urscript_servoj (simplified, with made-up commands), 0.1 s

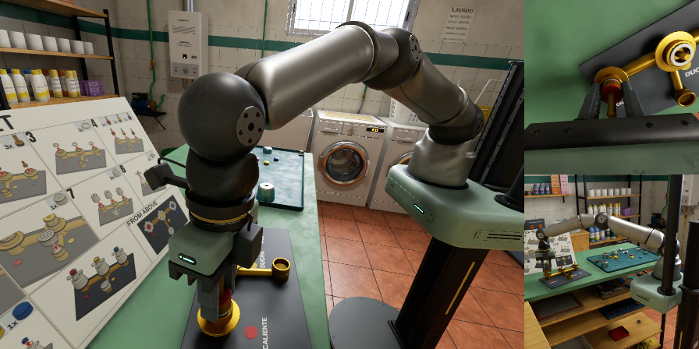R joints -27 67 27 45 -26 72 -110, 607 429 943, 0 0 -100, -39 -92 0, 29. Torso joints 573. Base. Camera 578 654 1210, -5 -92 -39, -100 2 8
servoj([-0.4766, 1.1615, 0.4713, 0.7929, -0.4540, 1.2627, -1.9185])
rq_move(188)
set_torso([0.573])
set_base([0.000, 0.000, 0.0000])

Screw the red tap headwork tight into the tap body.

servoj([-0.5055, 1.1523, 0.3904, 0.7881, -0.3762, 1.2538, -1.4681])
rq_move(254)
set_base([0.000, 0.000, -0.0003])
